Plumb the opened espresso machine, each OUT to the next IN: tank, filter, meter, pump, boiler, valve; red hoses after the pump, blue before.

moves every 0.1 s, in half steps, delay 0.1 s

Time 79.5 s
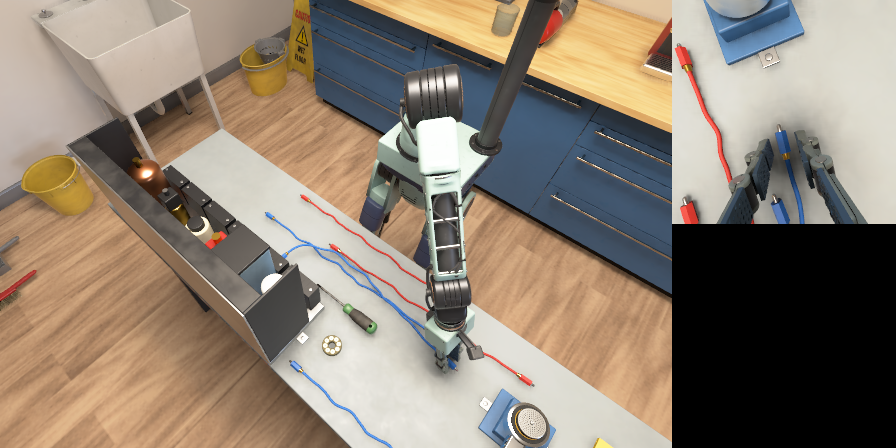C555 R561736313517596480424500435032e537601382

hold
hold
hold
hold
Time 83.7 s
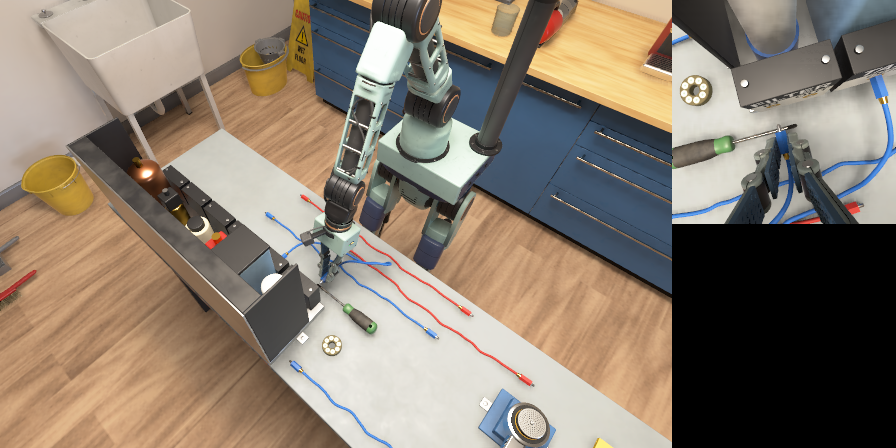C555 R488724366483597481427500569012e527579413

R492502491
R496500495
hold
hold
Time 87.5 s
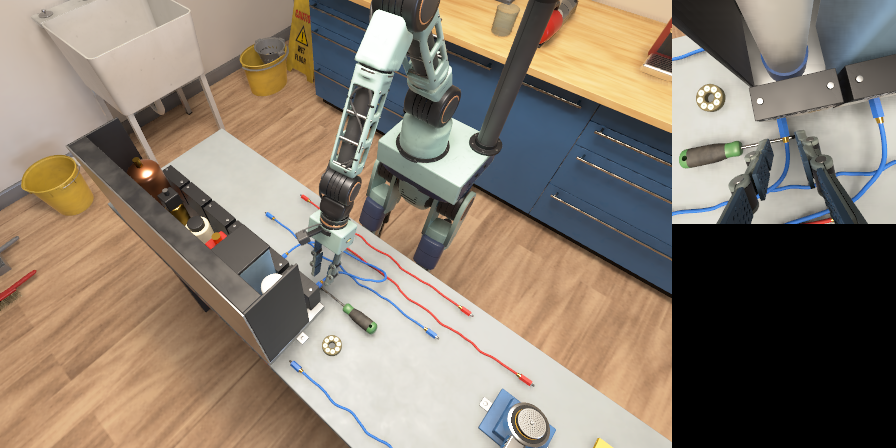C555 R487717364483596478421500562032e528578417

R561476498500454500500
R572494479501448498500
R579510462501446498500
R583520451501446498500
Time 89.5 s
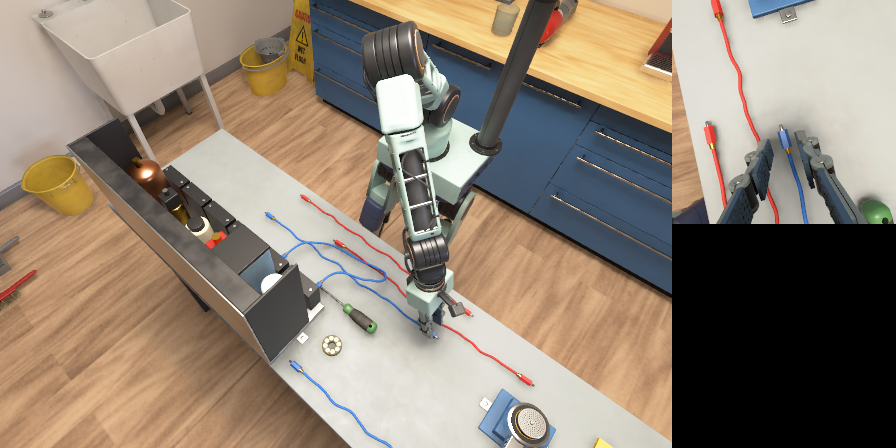C555 R552727332519597482432499427032e522592398

R500510500500498500500
R502520501500496500500
R502532501
R500536500500498500500
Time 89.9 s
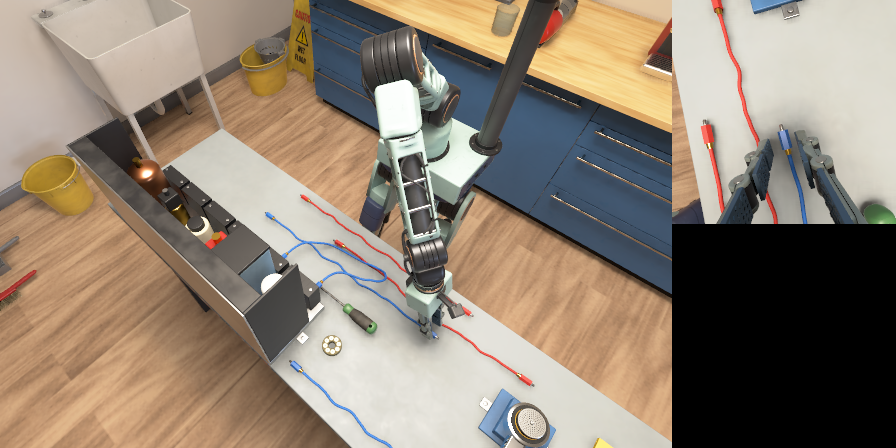C555 R552730332519597482433499426032e521593397

R500532500
R500520500
hold
hold
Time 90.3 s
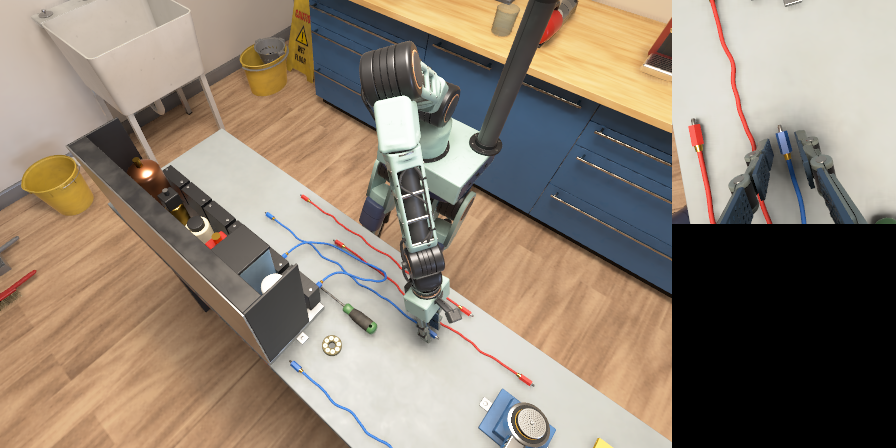C555 R552736332519597482434500425032e521597393

hold
R501500498500500500468
hold
hold
R500500500
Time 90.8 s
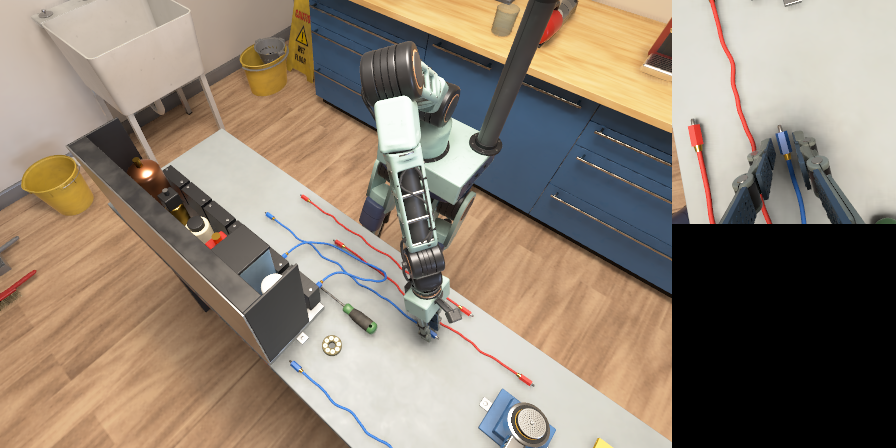C555 R552736332519597482434500425021e521597393

hold
hold
hold
hold
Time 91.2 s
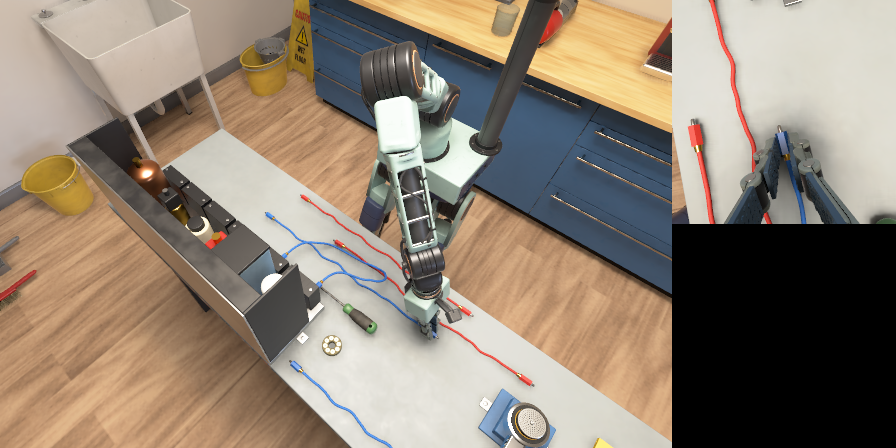C555 R552736332519597482434500425013e521597393

R500492500
R500482500
R501464498498500499500
R504446493498500496500
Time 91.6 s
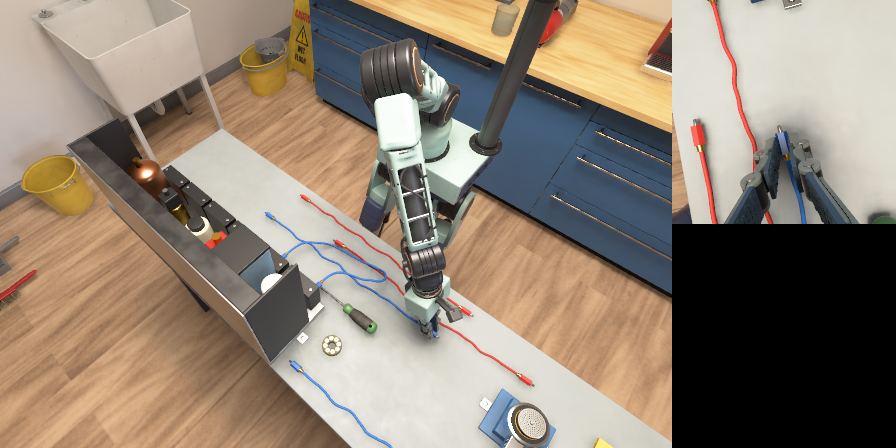C555 R553733332519597482434499425013e521595395

R508426486498500496500
R512412479496500495500
R517404475495500493500
R518402473495502493500
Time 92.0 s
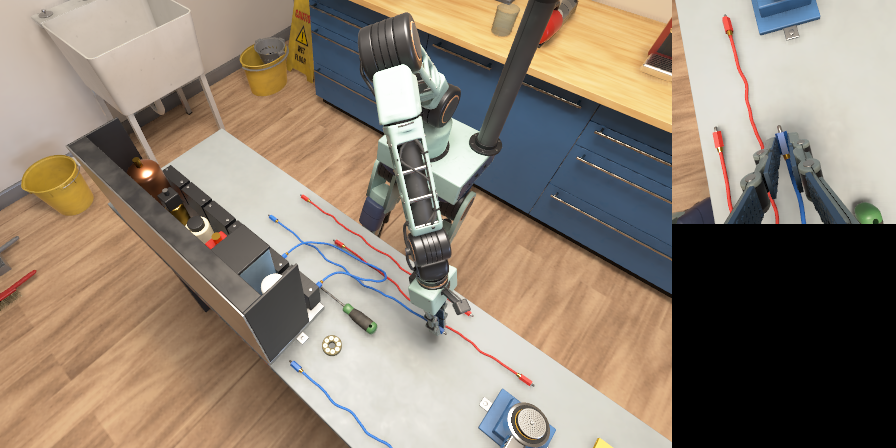C555 R554719329521596480433499425013e521589402

R517398471493502492500
R519402472493502492500
R517402471493502492500
R515398470493504492500
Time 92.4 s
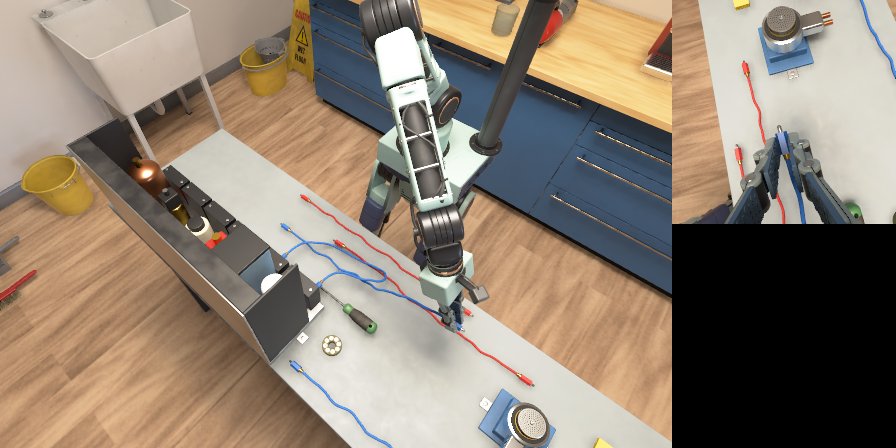C555 R558697323526593475432499427013e521583411

R511400469493510492500
R505402471495516493500
R501398470494520494500
R498400471494524494500
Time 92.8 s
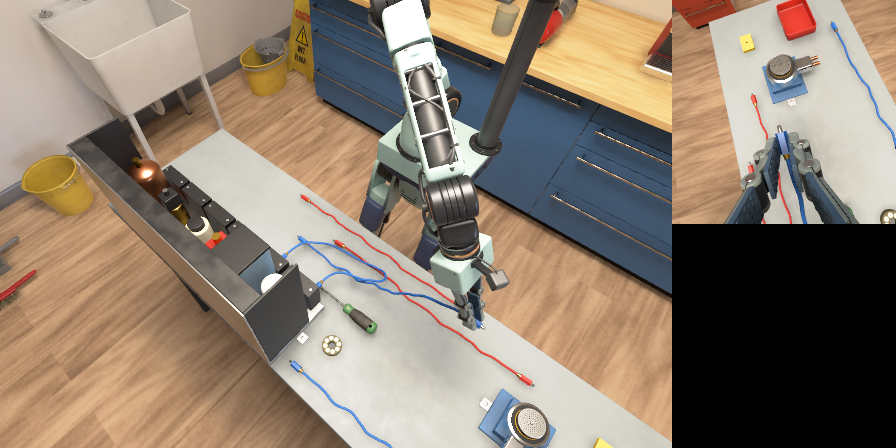C555 R560675317529590469427500432013e525578419

R497398468494526494500
R496402470493524496500
R495402469493526496500
R496400470491526495500
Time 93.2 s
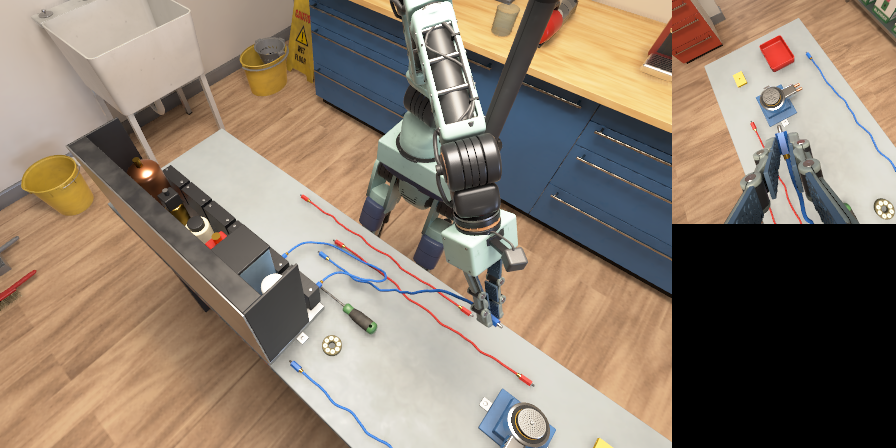C555 R560653311526588459416500446013e533573425

R495398469493526496500
R495398469493526496500
R496398467492526498500
R496402470492524498500
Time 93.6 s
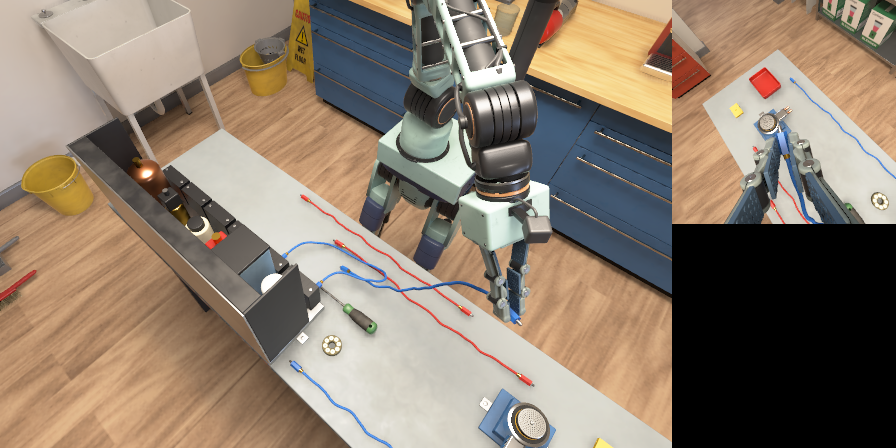C555 R559630304520585450407500464013e540571427

R496412475492522498500
R495426476494520499500
R497446482496514500500
R499468490496508500500
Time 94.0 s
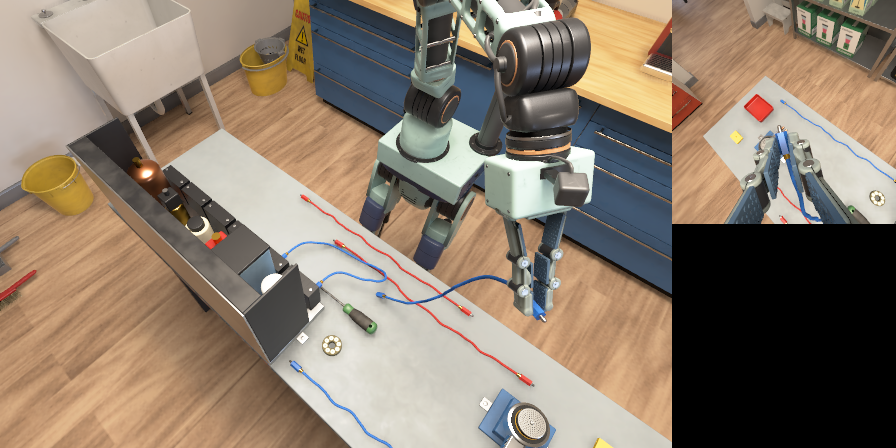C555 R558611299512582443402501480013e542571424

R500486496
hold
R498500499500502500500
R498500499
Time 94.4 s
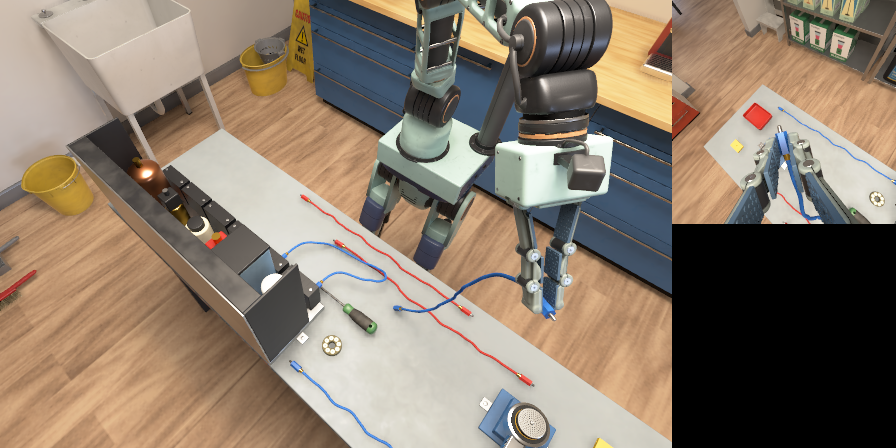C555 R558606297510580441401500483013e543571423

hold
hold
hold
hold
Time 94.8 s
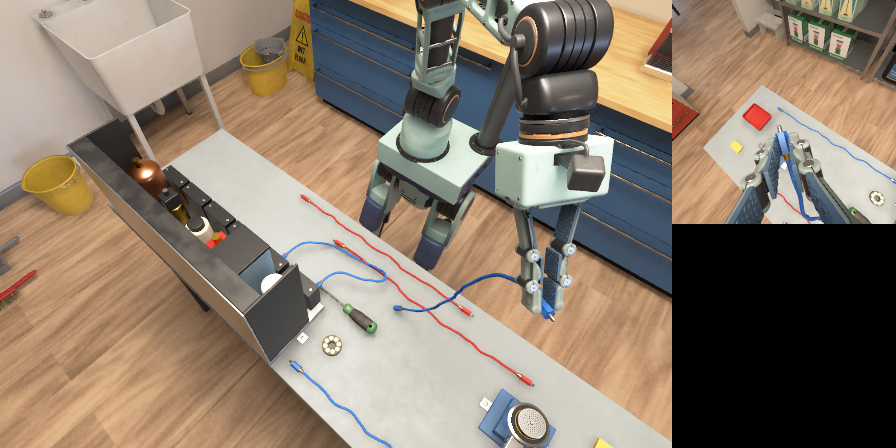C555 R558606297510580441401500484013e543571423

R490502506502506501500
R475504511504514500500
R453506521509524501500
R432510530513536501500
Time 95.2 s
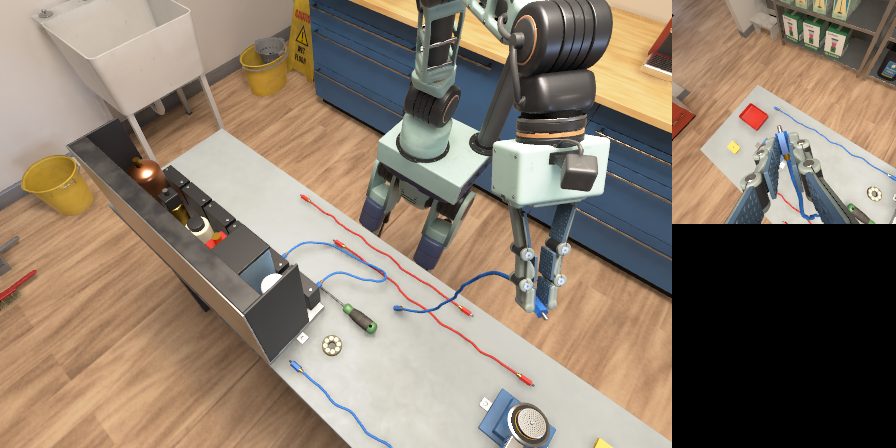C555 R555607298507581442401500489013e544571424

R415514539516548500500
R405516545517554498500
R399516548518556497500
R397516547516554496500
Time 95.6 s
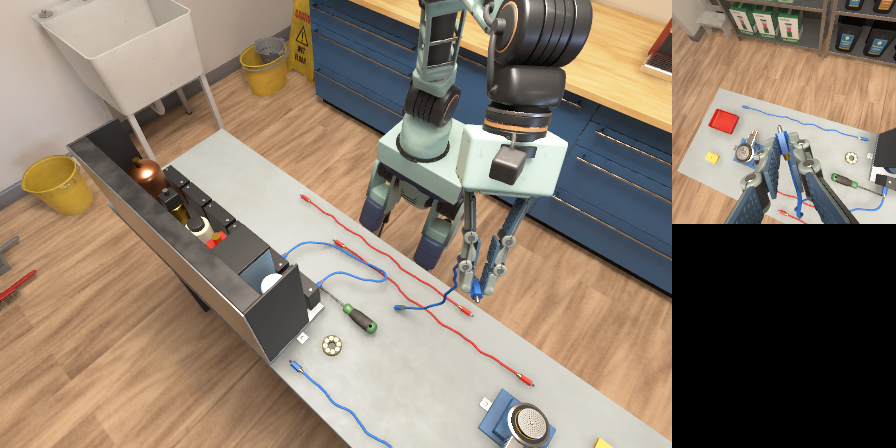C555 R538610306490587452402501522013e545570425

R402522550515552495500
R413530551513548494500
R426542557510540494500
R436554560509534496500
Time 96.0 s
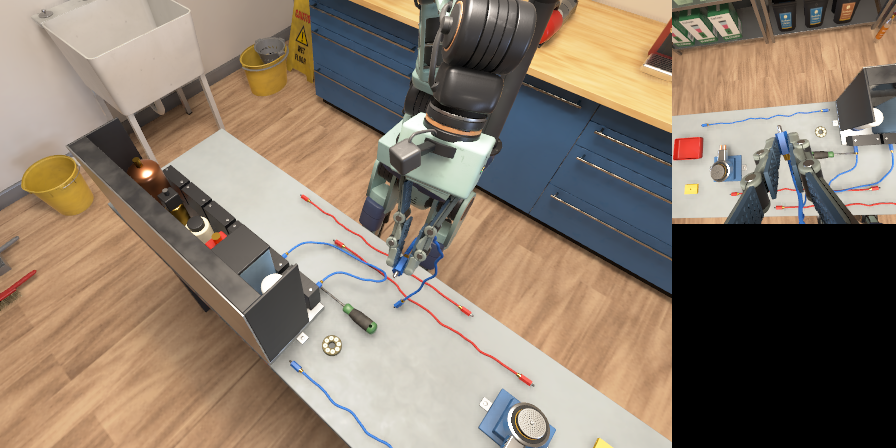C555 R517614317479592467418501557013e543571424

R444562565506530497500
R451568566504526498500
R453570565504524498500
R451574569502524497500
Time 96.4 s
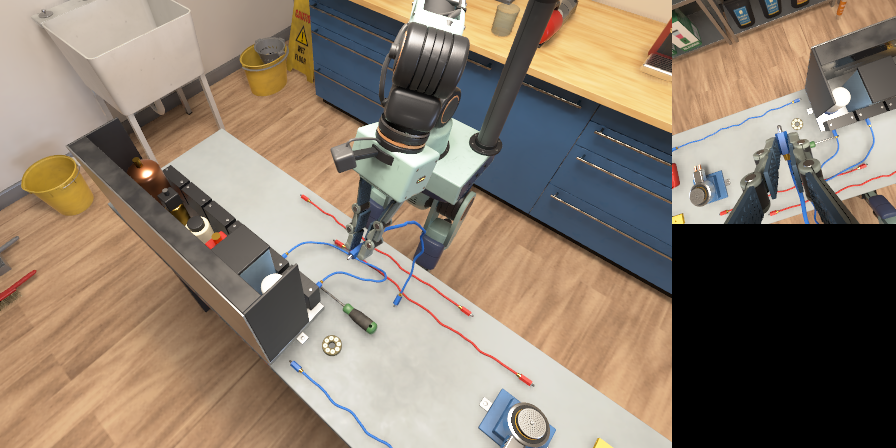C555 R504628330475594477433501575013e545569431

R452572567502524497500
R452570567504524498500
R451572569504524498500
R453572565502524497500
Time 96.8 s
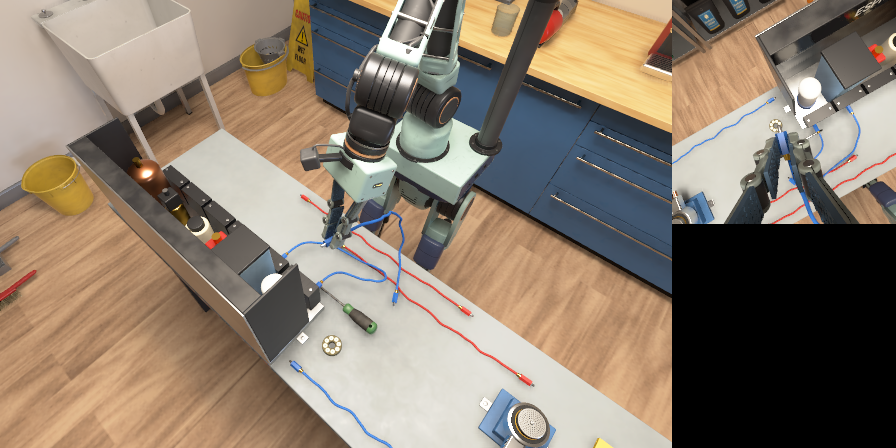C555 R494644345473595483448501585013e547567437

R452572567502524497500
R450572568502524497500
R451570569502522497500
R451568569502518497500
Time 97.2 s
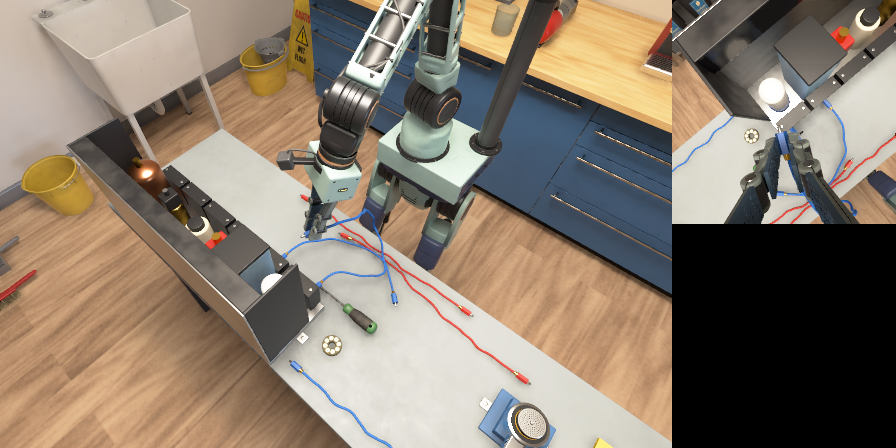C555 R483660360474596489464501593013e546567438

R449564570501512498500
R445564572501508498500
R444558574e470504508
R443556576502500501500
